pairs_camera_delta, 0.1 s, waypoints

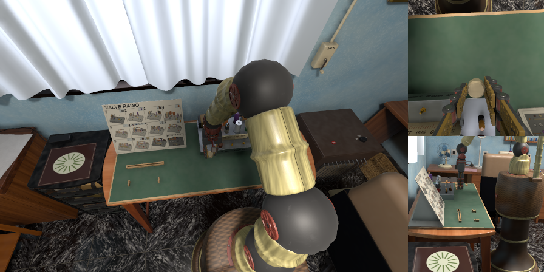R 35 92 967, -1 58 81, -99 9 -8, 34. Base. Camera 959, 0 -58 -82

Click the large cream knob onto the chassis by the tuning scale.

position x=+46 y=-31 z=+10 rotation rx=-0.1 ry=+0.5 rz=-0.4 grip=-8 | base forward=+1 left=+0 turn_left=+0.0
